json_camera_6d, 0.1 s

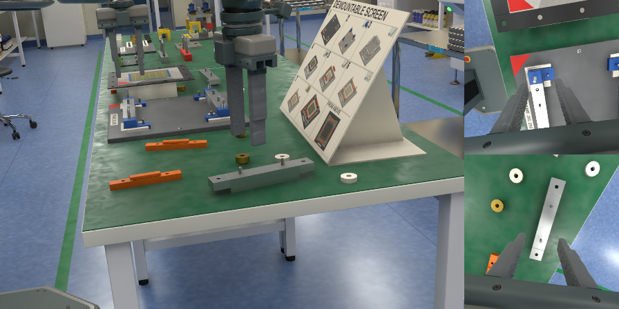R 26 -37 975, 5 94 33, 46 27 -84, 58. L -268 -219 1521, 7 94 33, 98 -13 15, 49. Base. Camera 385, -7 -94 -33
{"right": {"position": [0.026, -0.037, 0.975], "rotation": [0.884, -0.200, 0.422, 0.464, 0.272, -0.843], "gripper": 0.058}, "left": {"position": [-0.268, -0.219, 1.521], "rotation": [-0.181, -0.309, 0.934, 0.981, -0.129, 0.148], "gripper": 0.049}, "base": [0.000, 0.000, 0.000]}

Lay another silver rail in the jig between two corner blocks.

{"right": {"position": [0.048, -0.012, 0.985], "rotation": [0.934, -0.176, 0.310, 0.350, 0.286, -0.892], "gripper": 0.058}, "left": {"position": [-0.274, -0.251, 1.595], "rotation": [-0.182, -0.315, 0.931, 0.981, -0.127, 0.149], "gripper": 0.049}, "base": [0.000, 0.000, 0.000]}
